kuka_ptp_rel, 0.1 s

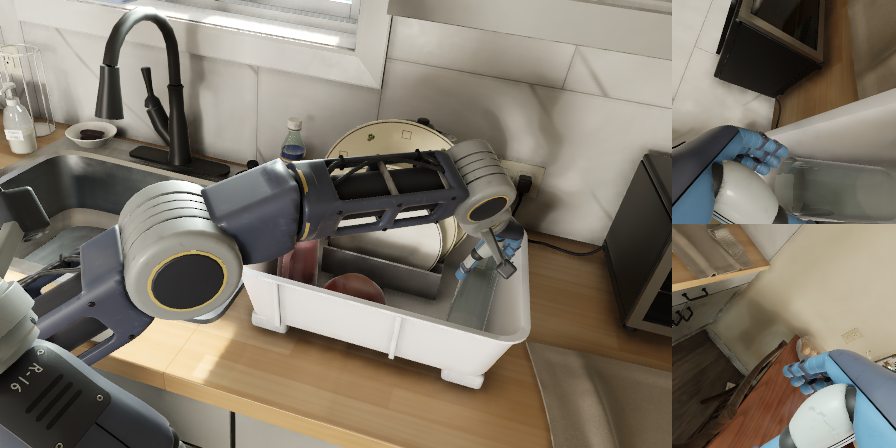R joints -34 -6 8 98 -27 61 50, 542 101 308, 0 0 -100, 100 0 0, 81, tips 13 -10 103, 18 89 104, 3 90 105, -11 90 102. L joints 38 52 -2 39 -21 51 14, 742 642 156, -15 22 -96, -66 -75 -7, 72, tips 13 3 105, 18 -82 105, 3 -82 105, -10 -82 102. Torso joints 487. Camera 664 -18 598, -18 82 -54, 96 28 10

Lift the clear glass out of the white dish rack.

L: PTP_REL {A1 -0.09, A2 -0.30, A3 -0.18, A4 1.22, A5 -0.13, A6 -0.87, A7 0.40}
L: GRIP(61.9)
